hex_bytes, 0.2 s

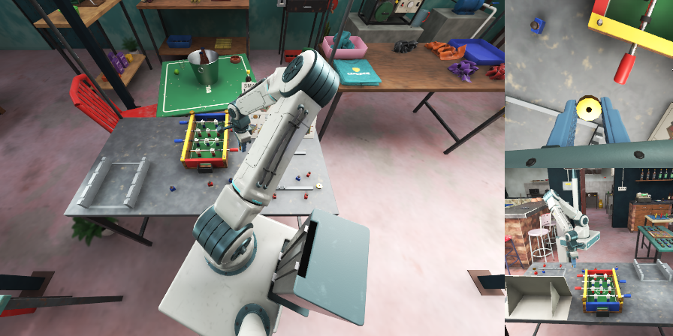R -49 675 575, 0 100 0, -43 0 90, 26. Base. Head -67 56. Camera 813, 0 83 56, 100 0 0

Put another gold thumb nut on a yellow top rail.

A398898128037FB41AD93800800800800800
